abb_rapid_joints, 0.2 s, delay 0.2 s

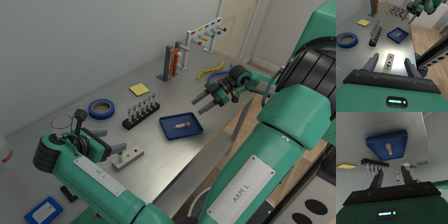R joints 1 22 -43 126 -156 59 -8, 401 26 111, 40 67 -62, -86 51 0, 52. L joints 4 45 7 88 -75 100 -84, 478 413 162, 0 -87 -50, -100 -2 3, 76. Torso joints 746. Camera 80 730 742, 41 -62 -67, -78 -62 10
T_ROB_R: MoveAbsJ [1.1,22.1,-43.3,126.2,-155.7,59.5,-8.1], vmax, fine, tool0;
T_ROB_R: g_MoveTo 51.6;
T_ROB_L: MoveAbsJ [4.3,45.2,7.5,88.2,-74.7,99.5,-84.1], vmax, fine, tool0;
T_ROB_L: g_MoveTo 76.0;
Set_torso [745.7];

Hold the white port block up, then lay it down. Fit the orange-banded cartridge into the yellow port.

T_ROB_R: MoveAbsJ [-0.4,21.4,-44.3,122.8,-158.0,56.3,-8.8], vmax, fine, tool0;
T_ROB_L: MoveAbsJ [8.3,45.5,-1.9,83.8,-77.1,99.9,-93.9], vmax, fine, tool0;
